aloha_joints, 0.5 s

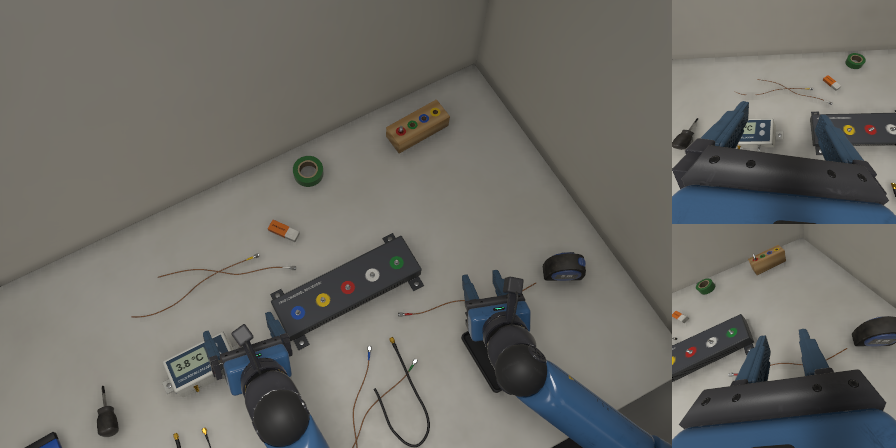R joints -7 -25 133 -40 -69 -131, 409 -311 118, 62 -53 -58, -65 -76 0, 42. L joints -17 14 105 2 -66 164, 649 31 178, 76 -27 -59, -46 -87 -20, 94. Torso joints 667. Base. Camera 285 121 1318, 30 -27 -92, -75 -66 -5
[-0.304, 0.244, 1.837, 0.032, -1.148, 2.858, 1.00, -0.120, -0.444, 2.316, -0.698, -1.207, -2.291, 0.45, 0.667, 0.000, 0.000, 0.000]

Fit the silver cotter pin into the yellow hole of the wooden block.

[-0.303, 0.245, 1.835, 0.033, -1.147, 2.858, 1.00, 0.092, -0.126, 2.064, -0.569, -1.137, -2.490, 0.52, 0.667, 0.000, 0.000, 0.000]
